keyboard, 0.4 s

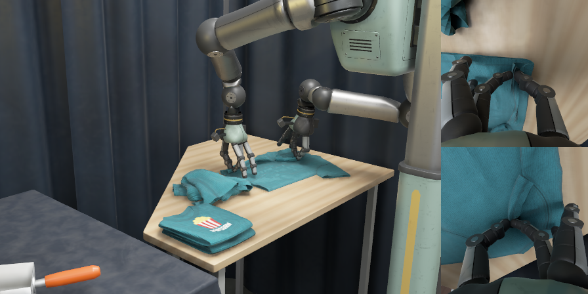R 271 572 1830, -13 98 12, -37 -16 91, 0, tips 0 -16 143, 23 88 141, 0 0 145, -23 77 146. L 44 575 1696, 0 100 -1, -69 1 72, 0, tips 0 8 145, 23 -78 145, 0 -10 146, -23 -77 145. Base. Camera 1353, 0 29 96, 100 -1 0

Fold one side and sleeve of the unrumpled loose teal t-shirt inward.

R> d5 f1 s9 thumb 0 -24 13 index 0 11 -9 middle 0 45 26 ring 0 20 -12 L> d8 s7 thumb 0 36 17 index 0 -14 -8 middle 0 -43 27 ring 0 -19 -11
